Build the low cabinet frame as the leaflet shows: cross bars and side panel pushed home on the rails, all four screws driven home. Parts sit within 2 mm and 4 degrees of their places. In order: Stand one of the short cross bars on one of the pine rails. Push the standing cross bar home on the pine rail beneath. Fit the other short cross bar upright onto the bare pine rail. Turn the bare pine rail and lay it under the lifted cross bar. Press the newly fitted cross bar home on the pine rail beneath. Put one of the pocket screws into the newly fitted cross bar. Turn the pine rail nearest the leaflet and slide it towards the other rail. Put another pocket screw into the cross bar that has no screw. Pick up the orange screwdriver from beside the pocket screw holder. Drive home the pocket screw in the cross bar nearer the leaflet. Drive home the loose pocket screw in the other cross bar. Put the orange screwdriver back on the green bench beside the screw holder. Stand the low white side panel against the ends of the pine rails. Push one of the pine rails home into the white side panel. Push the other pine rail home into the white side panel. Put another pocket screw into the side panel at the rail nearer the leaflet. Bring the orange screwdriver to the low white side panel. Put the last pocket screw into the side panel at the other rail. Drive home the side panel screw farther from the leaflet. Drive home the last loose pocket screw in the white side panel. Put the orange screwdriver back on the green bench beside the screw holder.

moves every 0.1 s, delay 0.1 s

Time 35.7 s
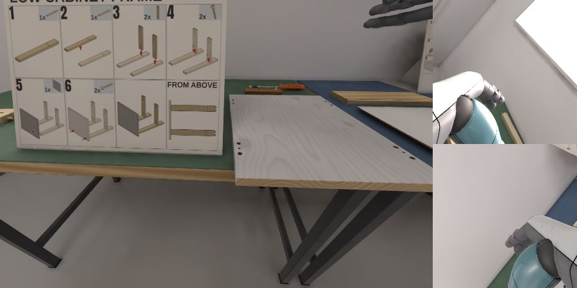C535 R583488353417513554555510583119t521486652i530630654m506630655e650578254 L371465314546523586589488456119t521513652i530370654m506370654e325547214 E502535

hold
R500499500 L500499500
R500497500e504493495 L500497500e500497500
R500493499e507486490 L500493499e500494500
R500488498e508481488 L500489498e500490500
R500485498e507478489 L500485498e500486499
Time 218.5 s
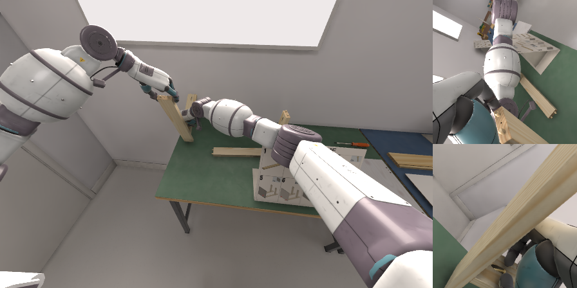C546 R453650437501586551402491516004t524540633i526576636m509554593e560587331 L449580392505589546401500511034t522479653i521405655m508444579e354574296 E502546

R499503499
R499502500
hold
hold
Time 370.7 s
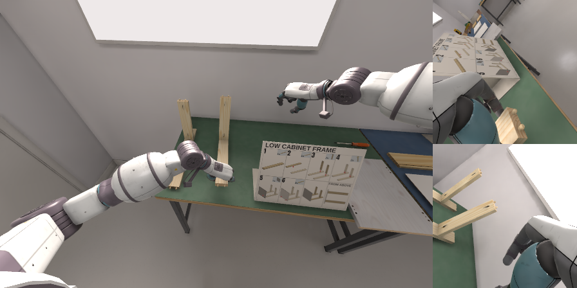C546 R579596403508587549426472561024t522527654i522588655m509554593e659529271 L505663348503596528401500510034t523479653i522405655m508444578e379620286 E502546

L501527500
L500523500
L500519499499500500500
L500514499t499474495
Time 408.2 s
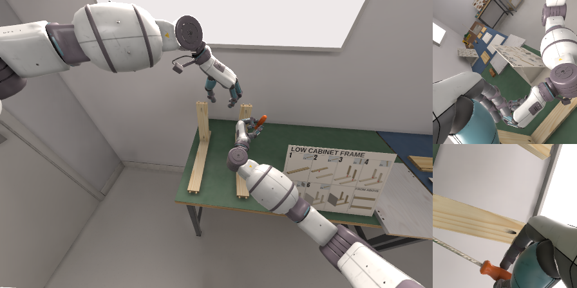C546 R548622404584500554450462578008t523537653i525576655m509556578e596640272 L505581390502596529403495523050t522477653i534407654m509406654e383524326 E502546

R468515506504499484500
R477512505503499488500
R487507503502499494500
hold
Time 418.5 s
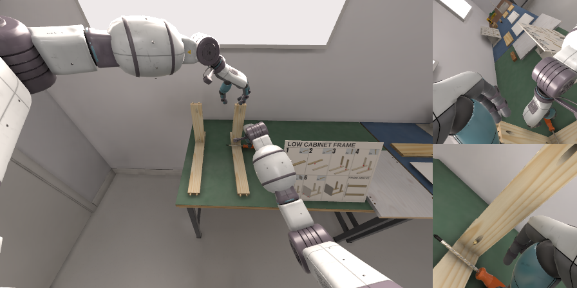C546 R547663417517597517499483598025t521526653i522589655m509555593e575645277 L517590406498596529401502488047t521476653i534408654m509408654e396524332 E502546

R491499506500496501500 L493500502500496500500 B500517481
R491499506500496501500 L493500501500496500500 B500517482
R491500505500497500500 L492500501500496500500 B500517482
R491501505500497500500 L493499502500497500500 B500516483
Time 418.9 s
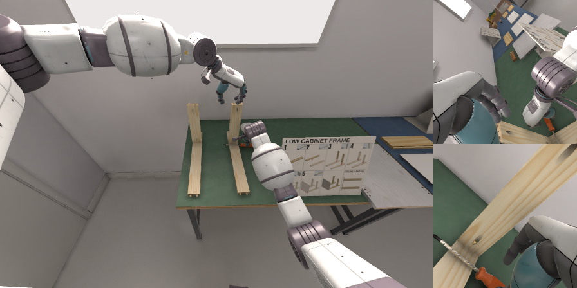C546 R544663419516597518493483598025t521526653i522589655m509555593e574644279 L514591407497596529401502483047t521476653i534408654m509408654e394523331 E502546

R492500505500497500500 L494499502500497500500 B500514484
R494500504500497500500 L495500502500497500500 B500513486
R495500503500497500500 L496501501 B500511487
R495500503 L496500500500498500500e498495498 B499510489
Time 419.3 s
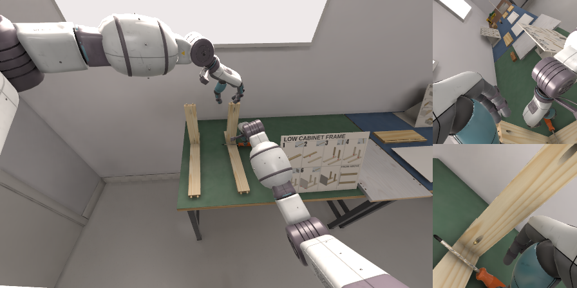C546 R540663421516597518489483598025t521526653i522589655m509555593e574643281 L511590408496596529402502479047t521476653i534408654m509408654e393522330 E502546

R495500502500498500500 L497500500 B499508491
R496500501 L498499500501498500500 B500506494
R498500501 B500504495
hold
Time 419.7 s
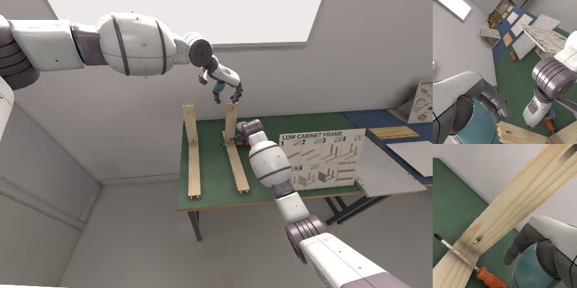C546 R539663422516597519486483598025t521526653i522589655m509555593e573642282 L510590408495596529403502476047t521476653i534408654m509408654e392520330 E502546

L500501501
hold
hold
hold
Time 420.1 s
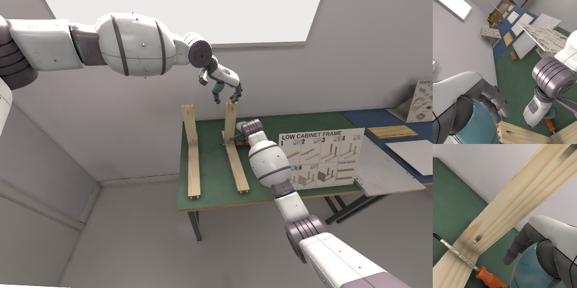C546 R538663422515597519486483598025t521526653i522589655m509555593e573642282 L509590408495596529403502476047t521476653i534408654m509408654e391520329 E502546

hold
R504511502502500501500e509500497
R507522505504500501500e514501493
R509529505503500501500e516499495
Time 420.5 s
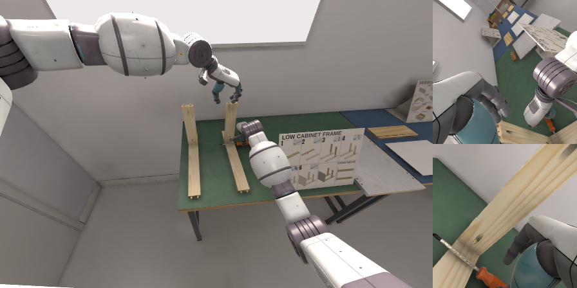C546 R539666423515597520487482597025t521526653i522589655m509555593e574642282 L509590408495595529403502476047t521476653i534408654m509408654e392520329 E502546

R506525505e509499498
R503518505
R502514503
R501508501
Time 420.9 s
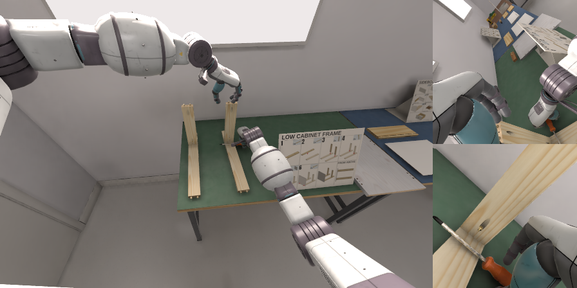C546 R541675425514597522487480597025t521526653i522589655m509555593e577642281 L509590408495595529403502476047t521476653i534408654m509408654e391520329 E502546

hold
hold
Rt500502500i500499500
hold
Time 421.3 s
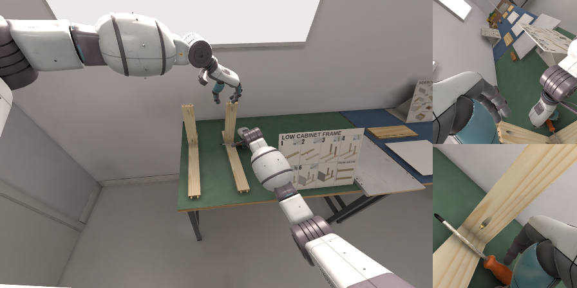C546 R541676425514597522487480597024t521527653i522589655m509555593e577642281 L509590408495595529403502476047t521476653i534408654m509408654e391520330 E502546

Rt501508499i501493499m500500498
Rt501514497i501487497m500499496
Rt502518496i502484496
Rt501511498i501489498m500500496
Rt500491502i499508502m500500503
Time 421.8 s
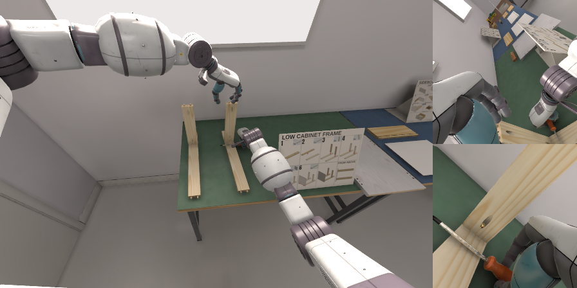C546 R541676425514597522487480597008t522538651i524579653m509554590e577642280 L509591408495596529403502476047t521476653i534408654m509408654e391520329 E502546

Rt499488503i498510503m500500503
R500500500t499488502i498510502
Rt500491502i500503501m500500501
Ri500499500
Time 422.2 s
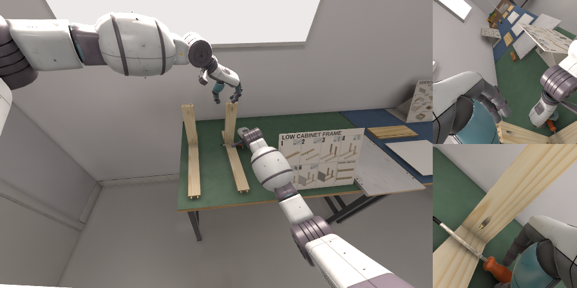C546 R541676425514596523487479597020t521531653i522588655m509554592e577642281 L509590408495595529403502476047t521476653i534408654m509408654e391520329 E502546

Ri500498499
Rt500502500i500496499
Rt501507499i501493499m500500499
R500503499t501513497i501488498m500500497
Rt502519495i502483496m500499496
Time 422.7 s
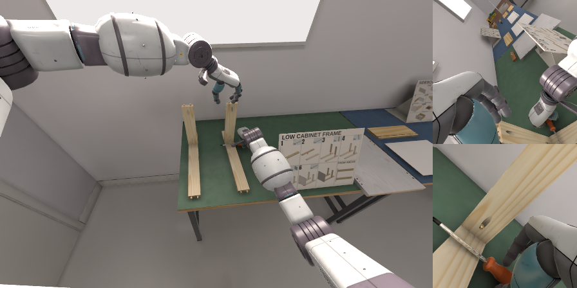C546 R541676425514597522487480597018t521531654i523585655m509554592e577642281 L509591408495596529403502476047t521476653i534408654m509408654e391520330 E502546

Rt502521494i503480494m500500496
Rm500500496
Rt502518495i503481494m500500496
Rm500500496
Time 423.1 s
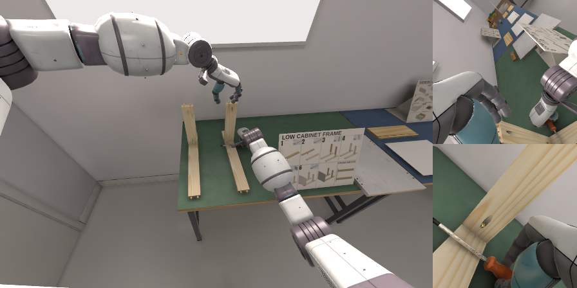C546 R541676425514596522487480597006t521540652i523578654m509554587e577642280 L509590408495595529403502476047t521476653i534408654m509408654e391520329 E502546

Ri503480494m500500496
R500501500t502519494m500500496
hold
Rt503519494m500501497
